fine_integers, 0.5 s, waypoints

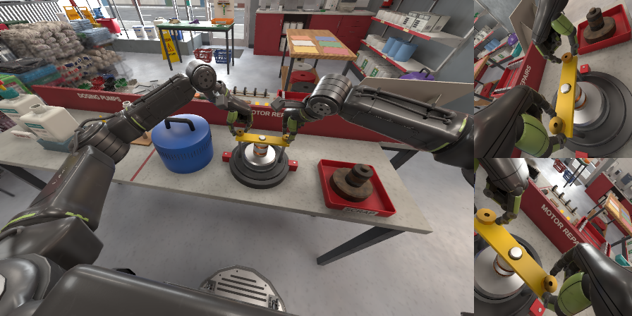R 549 -73 167, 0 0 -100, 97 26 0, 17, tips 13 26 123, 15 69 125, 6 45 63, -10 43 56, -22 42 51. L 548 90 167, -1 0 -100, -56 83 0, 17, tips 17 -25 124, 16 -69 125, 6 -45 62, -10 -43 56, -22 -42 51. Base. Camera 102 16 520, 66 13 -74, 19 -98 0
54942,-7343,16699,19122,24923,-59,1674,1294,2551,12344,1494,6928,12497,618,4522,6287,-1009,4310,5593,-2188,4170,5126,54787,9040,16678,9107,-29989,15,1671,1659,-2534,12414,1608,-6928,12520,620,-4480,6245,-1028,-4262,5586,-2196,-4217,5108,0,0,0

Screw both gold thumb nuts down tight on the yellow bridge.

54941,-7390,16452,14384,27907,23,2888,1510,1656,12454,1495,7799,12501,618,4389,7315,-1002,4065,6345,-2081,3908,5840,54874,8873,16478,14365,-27902,20,2882,1539,-1650,12422,1585,-7806,12526,620,-4347,7272,-1015,-4034,6319,-2089,-3951,5824,7,-6,3
